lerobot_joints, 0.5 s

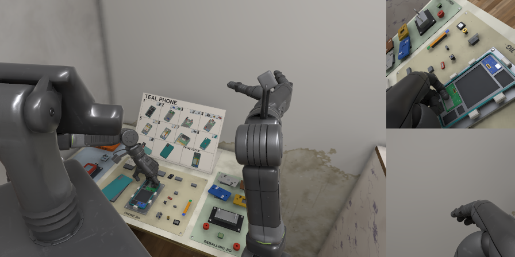R joints 61 -6 -19 124 15 -86 100, 455 29 592, 38 92 0, 92 -38 10, 96, tips 15 -12 123, 21 106 124, 4 106 125, -13 107 122, -28 104 102. L joints 14 71 -31 94 95 -59 -59, 367 406 24, -6 13 -99, -46 88 14, 36, tips 15 -10 114, 16 -79 114, 6 -44 74, -10 -41 66, -21 -39 59. Torso joints 359. Base. Camera -33 -291 814, 58 62 -54, 75 -66 5
{"right_j1.pos": 60.5, "right_j2.pos": -5.7, "right_j3.pos": -19.5, "right_j4.pos": 123.7, "right_j5.pos": 14.7, "right_j6.pos": -85.7, "right_j7.pos": 99.6, "right_grip.pos": 100, "right_thumb_x.pos": 14.9, "right_thumb_y.pos": -12.1, "right_thumb_z.pos": 123.1, "right_index_x.pos": 21.1, "right_index_y.pos": 105.7, "right_index_z.pos": 124.2, "right_middle_x.pos": 3.9, "right_middle_y.pos": 106.3, "right_middle_z.pos": 125.3, "right_ring_x.pos": -12.5, "right_ring_y.pos": 106.7, "right_ring_z.pos": 121.6, "right_little_x.pos": -28.1, "right_little_y.pos": 104.4, "right_little_z.pos": 102.2, "left_j1.pos": 14.3, "left_j2.pos": 71.1, "left_j3.pos": -30.5, "left_j4.pos": 93.7, "left_j5.pos": 95.2, "left_j6.pos": -58.5, "left_j7.pos": -58.8, "left_grip.pos": 37, "left_thumb_x.pos": 15.0, "left_thumb_y.pos": -10.4, "left_thumb_z.pos": 113.7, "left_index_x.pos": 15.8, "left_index_y.pos": -78.8, "left_index_z.pos": 113.5, "left_middle_x.pos": 6.5, "left_middle_y.pos": -43.6, "left_middle_z.pos": 74.3, "left_ring_x.pos": -9.6, "left_ring_y.pos": -40.5, "left_ring_z.pos": 65.8, "left_little_x.pos": -21.3, "left_little_y.pos": -39.4, "left_little_z.pos": 59.4, "t1.pos": 358.6, "forward.pos": 0.0, "left.pos": 0.0, "turn_left.pos": 0.0}

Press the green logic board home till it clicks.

{"right_j1.pos": 60.6, "right_j2.pos": -5.6, "right_j3.pos": -19.2, "right_j4.pos": 123.8, "right_j5.pos": 14.9, "right_j6.pos": -85.9, "right_j7.pos": 99.6, "right_grip.pos": 100, "right_thumb_x.pos": 14.9, "right_thumb_y.pos": -12.0, "right_thumb_z.pos": 123.1, "right_index_x.pos": 21.1, "right_index_y.pos": 105.6, "right_index_z.pos": 124.2, "right_middle_x.pos": 3.9, "right_middle_y.pos": 106.3, "right_middle_z.pos": 125.3, "right_ring_x.pos": -12.6, "right_ring_y.pos": 106.7, "right_ring_z.pos": 121.6, "right_little_x.pos": -28.1, "right_little_y.pos": 104.3, "right_little_z.pos": 102.2, "left_j1.pos": 8.1, "left_j2.pos": 78.0, "left_j3.pos": -30.7, "left_j4.pos": 106.0, "left_j5.pos": 83.2, "left_j6.pos": -45.6, "left_j7.pos": -34.4, "left_grip.pos": 17, "left_thumb_x.pos": 16.8, "left_thumb_y.pos": -24.9, "left_thumb_z.pos": 106.1, "left_index_x.pos": 17.0, "left_index_y.pos": -68.0, "left_index_z.pos": 107.7, "left_middle_x.pos": 6.5, "left_middle_y.pos": -43.6, "left_middle_z.pos": 74.5, "left_ring_x.pos": -9.6, "left_ring_y.pos": -40.5, "left_ring_z.pos": 65.8, "left_little_x.pos": -21.0, "left_little_y.pos": -38.7, "left_little_z.pos": 60.0, "t1.pos": 358.4, "forward.pos": 0.0, "left.pos": 0.1, "turn_left.pos": 0.0}
